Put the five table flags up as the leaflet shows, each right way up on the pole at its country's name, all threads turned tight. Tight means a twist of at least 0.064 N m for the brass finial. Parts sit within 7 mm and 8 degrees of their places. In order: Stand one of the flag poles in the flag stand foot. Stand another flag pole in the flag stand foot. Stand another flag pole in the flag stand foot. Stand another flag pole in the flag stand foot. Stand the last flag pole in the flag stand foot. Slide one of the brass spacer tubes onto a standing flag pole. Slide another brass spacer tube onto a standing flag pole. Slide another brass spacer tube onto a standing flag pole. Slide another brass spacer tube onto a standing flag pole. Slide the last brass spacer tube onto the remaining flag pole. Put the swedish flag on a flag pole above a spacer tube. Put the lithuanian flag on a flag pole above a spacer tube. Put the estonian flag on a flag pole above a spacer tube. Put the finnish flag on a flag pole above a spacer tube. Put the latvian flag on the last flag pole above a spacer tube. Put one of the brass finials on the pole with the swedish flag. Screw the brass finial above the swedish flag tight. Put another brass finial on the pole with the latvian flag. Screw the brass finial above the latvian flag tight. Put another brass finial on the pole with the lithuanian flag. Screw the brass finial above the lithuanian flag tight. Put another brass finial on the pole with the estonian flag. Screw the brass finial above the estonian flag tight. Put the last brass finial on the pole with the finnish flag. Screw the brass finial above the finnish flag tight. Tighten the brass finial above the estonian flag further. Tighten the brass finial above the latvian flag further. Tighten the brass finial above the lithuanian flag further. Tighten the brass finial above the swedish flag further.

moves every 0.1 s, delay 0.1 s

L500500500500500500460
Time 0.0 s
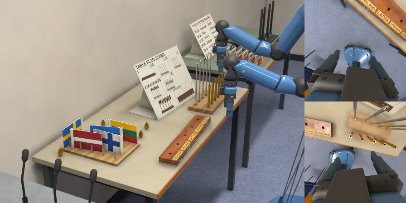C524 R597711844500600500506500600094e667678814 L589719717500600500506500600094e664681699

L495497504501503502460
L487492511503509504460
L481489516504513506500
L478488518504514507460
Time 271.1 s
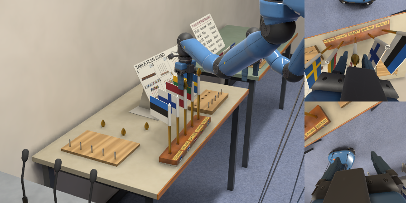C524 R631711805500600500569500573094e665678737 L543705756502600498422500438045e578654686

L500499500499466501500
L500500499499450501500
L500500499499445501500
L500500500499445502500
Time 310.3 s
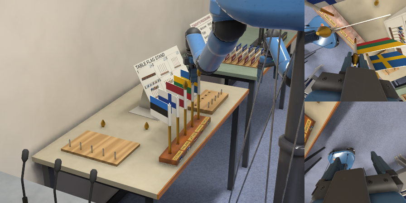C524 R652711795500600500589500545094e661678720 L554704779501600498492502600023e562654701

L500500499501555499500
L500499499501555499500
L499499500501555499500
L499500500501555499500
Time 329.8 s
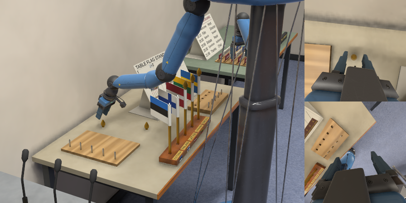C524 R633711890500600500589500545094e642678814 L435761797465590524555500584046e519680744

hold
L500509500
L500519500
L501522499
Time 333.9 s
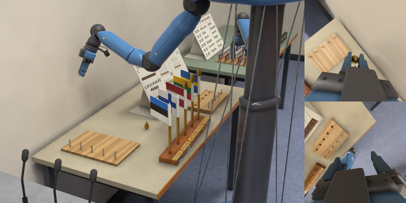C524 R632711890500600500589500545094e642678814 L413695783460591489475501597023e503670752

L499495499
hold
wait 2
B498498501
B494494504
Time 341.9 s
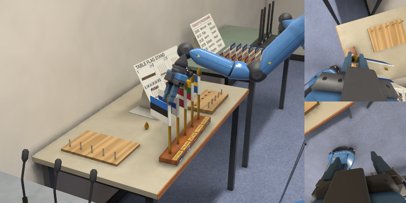C524 R692711884500600500568500573094e727678817 L520702710466590473442503581023e616668712

hold
hold
L498506500500513498500
L497505500501526498500
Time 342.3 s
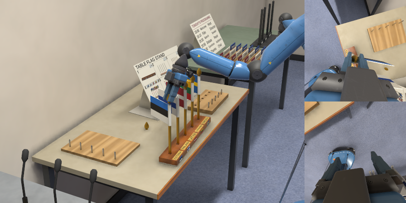C524 R692711884500600500568500573094e727678817 L520702710465590473444503583023e616668712

L498505500501531498500
L499505501501532498500
L500505502501532499500
L500505501501532499500
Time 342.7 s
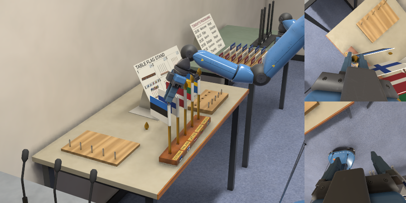C524 R692711884500600500568500573094e727678817 L520702711459591492487503599023e619671708

L500505501501532498500
L500505502501532498500
L500505502500532499500
L500505501500531499500
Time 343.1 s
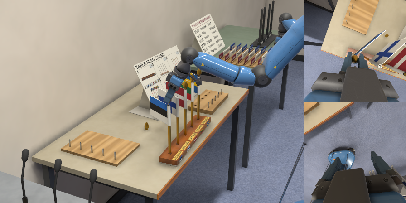C524 R692711884500600500568500573094e727678817 L520702712461591512535502594023e619671703

L501505501501531498500
L501505501501532498500
L501505501501532499500
L501505501501530499500
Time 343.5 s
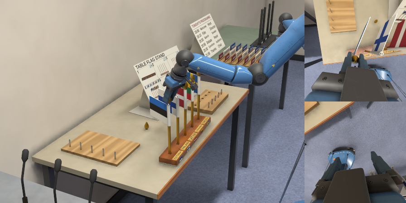C524 R692711884500600500568500573094e727678817 L520702712473592529574501568023e614667699

L501505501500519499500
hold
hold
L500505500500500499522
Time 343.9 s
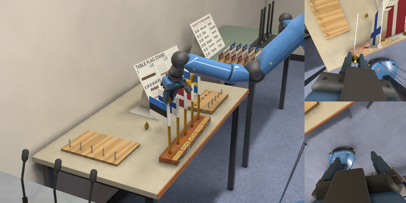C524 R692711884500600500568500573094e727678817 L520702712480592535587500549023e610663697

hold
hold
hold
hold
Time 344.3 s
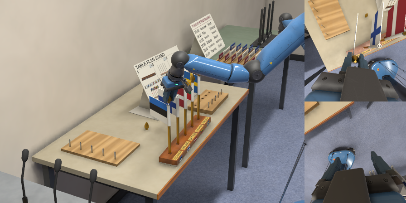C524 R692711884500600500568500573094e727678817 L521702712481592535587500549029e610663697

hold
L500499500499497500500
L501498499496481498500
L502498498493463495500
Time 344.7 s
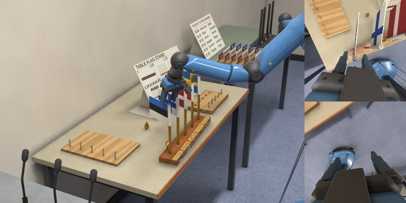C524 R692711884500600500568500573094e727678817 L520703712480592532584499554045e610664698

L501500497492455494500
L500501498493454493500
L500501498495454491500
L500501498497454491500
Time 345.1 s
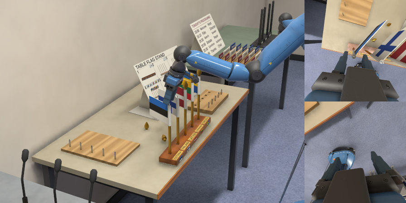C524 R692711884500600500568500573094e727678817 L521703711477597506532501595045e612666703

L501501498499454491500
L502501498500454491500
L502500499502454491500
L502500500504454492500
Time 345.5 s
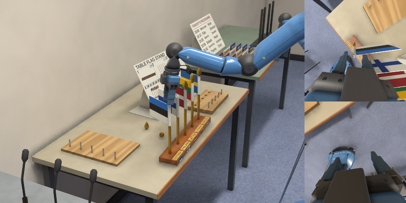C524 R692711884500600500568500573094e727678817 L521704711491599493463503593045e606659707

L502500500504453495500
L501500501503453497500
L500500500502454499500
L500500500500455501500
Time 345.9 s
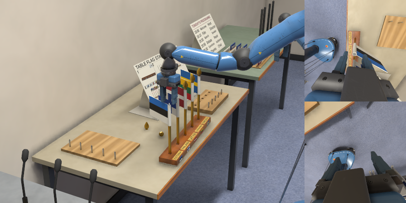C524 R692711884500600500568500573094e727678817 L521704711502600497412504547045e600652707

L501500500499454502500
L501500500499454502500
L500500500499454502500
L500500500499454501500
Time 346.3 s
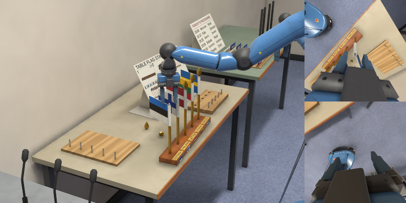C524 R692711884500600500568500573094e727678817 L522704711502600497402501479045e600652707

L500499500499454501500
L500499499499457501460
L500500500500473501460
L500500500500491501460
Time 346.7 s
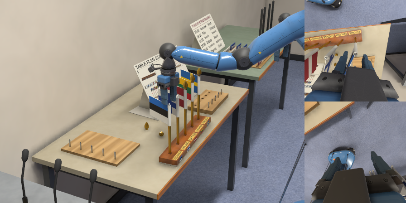C524 R692711884500600500568500573094e727678817 L522704711502600497435499424045e600652707

hold
hold
L500500500500500500466
hold
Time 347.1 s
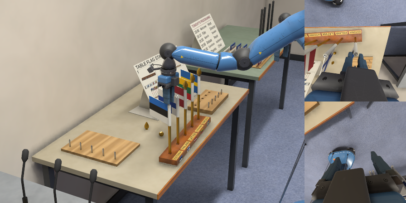C524 R692711884500600500568500573094e727678817 L522704711502600497437499422013e600652707

hold
L501499500500504500500
L501499500501523499500
L500500500501544498500
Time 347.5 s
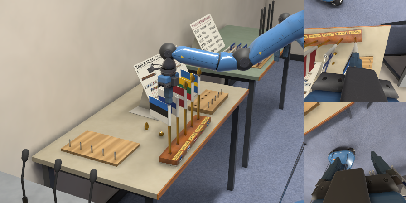C524 R692711884500600500568500573094e727678817 L522704711502600497432499427000e600652707

L500500499501554499500
L500500500501555499500
L500500500501555498500
L500499500501555498500
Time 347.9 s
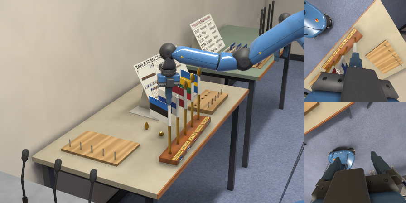C524 R692711884500600500568500573094e727678817 L521704711502600497400502498000e600652707

L501499500501555499500
L501500500501555499500
L500500500501555498500
L500499500501555498500
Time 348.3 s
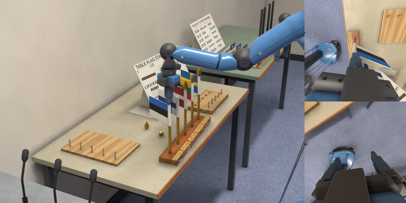C524 R692711884500600500568500573094e727678817 L522704711502600497432503573000e600653707

L500499500501555498500
L500500500501555498500
L500500500502555498500
L501500499502555499500
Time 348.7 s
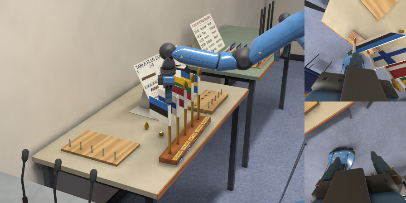C524 R692711884500600500568500573094e727678817 L521704711502600497509503600000e600652707

L500500499501555499500
L500500500501555499500
L500499500501556498500
L501500500501555498500
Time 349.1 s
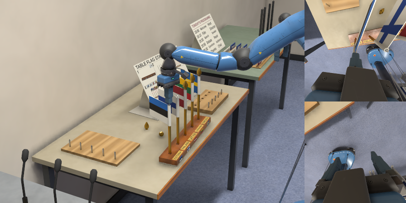C524 R692711884500600500568500573094e727678817 L522704711502600498580500560000e600652707

L500500500501555499500
L500500500501555499500
L500499500501555499500
L500499500501555499500
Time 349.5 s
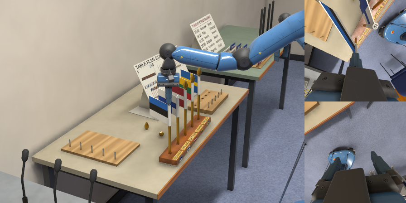C524 R692711884500600500568500573094e727678817 L521704711502600497598497480000e600652707

L501500500501555498500
L501500500501555498500
L500500500501556499500
L500500499501552499500
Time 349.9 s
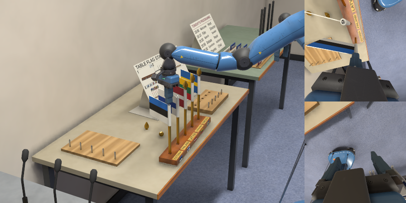C524 R692711884500600500568500573094e727678817 L522704711502600497551496414000e600652707

L500500499501532499500
hold
L500499500
hold
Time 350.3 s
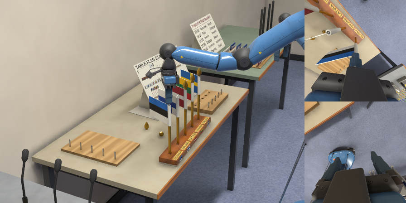C524 R692711884500600500568500573094e727678817 L522704711502600497514497401000e600652707

L500500500500500500500
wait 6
L501499500500500500540
L501499500500500500540
L500500500500500500540
L500500500500500500540
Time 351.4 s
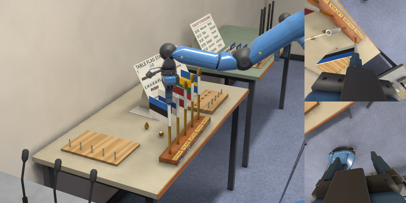C524 R692711884500600500568500573094e727678817 L522704711502600497514497401000e600652707

L500499500500500500540
L500500500500500500528
hold
hold
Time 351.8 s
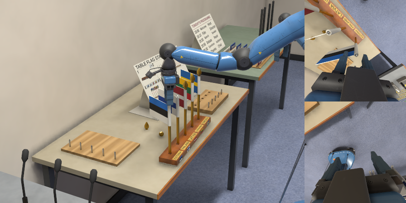C524 R692711884500600500568500573094e727678817 L522704711502600497514497401046e600652707

L500494500
L500482500
L501473499500500500526
L501469499
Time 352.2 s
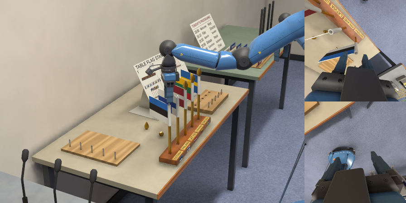C524 R692711884500600500568500573094e727678817 L521699711502600497514497401052e599652707

L500470505502495501500
L499474518506483503500
L501482529510473503500
L505490537513466500500
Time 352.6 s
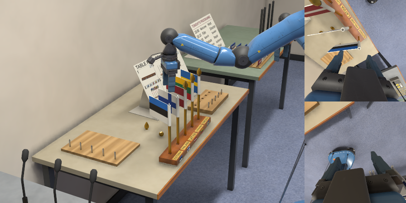C524 R692711884500600500568500573094e727678817 L521687716499600504531504405072e598650707

L509494541515462496500
L511496541515461492500
L513496540514461488500
L515496540513462485500
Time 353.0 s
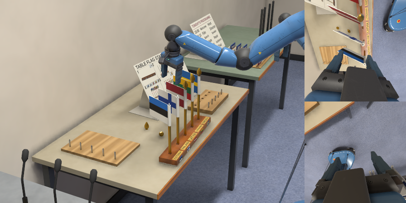C524 R692711884500600500568500573094e727678817 L525685734498597524578516439072e601653710

L516496540512463483500
L517495539511463480500
L517494537509466479500
L515495532507471480500
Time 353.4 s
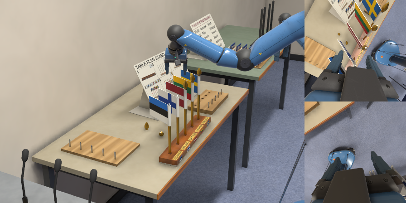C524 R692711884500600500568500573094e727678817 L532683751505591542600497493072e603655713

L511496523504479485500
L506498510502490492500
L502499502
hold
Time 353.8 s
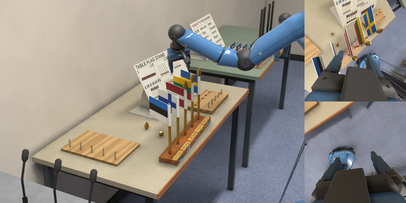C524 R692711884500600500568500573094e727678817 L536681759510587548596479517072e604656716

L500500499500500500500
L500500500 B501502500
B503506498
B505513495
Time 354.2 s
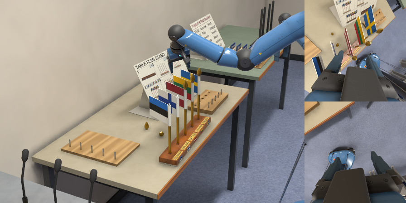C524 R692711884500600500568500573094e726678816 L536681759510587548596479517072e604656715

B507520492
B510527490
B513533488
L497501498 B516539486
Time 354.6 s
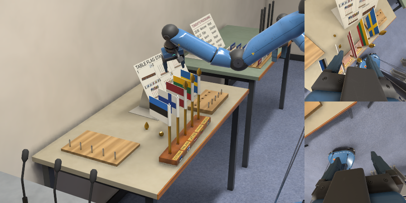C524 R687711880500600500570500571094e721678813 L528681760511587548597479514072e596656714

B518544484
B520549481
B522553479
B523557478
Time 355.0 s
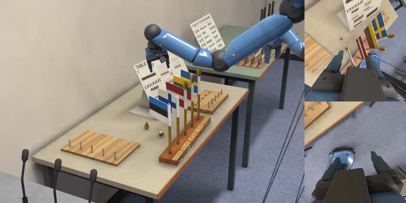C524 R675711873500600500574500567094e706678804 L509681761514587547597479509072e577656712

B524560478
B525563477
B526564476
B527565475
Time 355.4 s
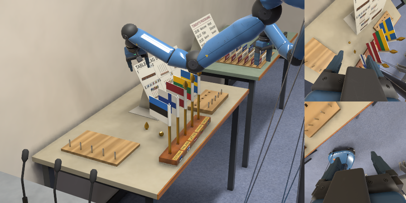C524 R658711864500600500578500562094e685678793 L485681764517587546598479502072e550656711

B527565475
B526564476
B526563477
B525561477
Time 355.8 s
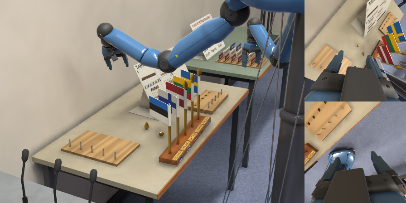C524 R640711856500600500583500556094e662678783 L460681769521587545598479495072e520656711

B524558478
B522555479
B520551481
B518546483
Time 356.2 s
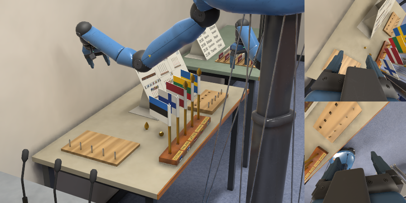C524 R624711850500600500586500550094e640678776 L438682775524587543597479488072e494656714

B516540485
B514534487
B511528489
B508522492
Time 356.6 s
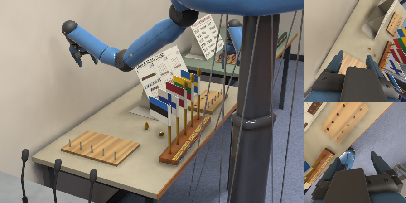C524 R612711847500600500589500546094e625678772 L424682780526587542596479484072e476656716

B506515494
B503508497
hold
hold
